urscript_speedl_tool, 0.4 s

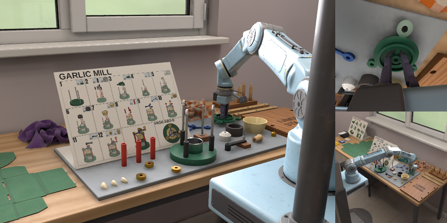R 232 448 1447, 0 100 0, 56 0 83, 20. Base. Camera 1252, 0 29 96, 100 -1 0

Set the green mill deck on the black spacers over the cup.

speedl(in_tool([-0.010, -0.060, -0.192, 0.00, 0.00, 0.00]), a=5)
rq_move(219)
set_base([0.000, 0.000, 0.000])
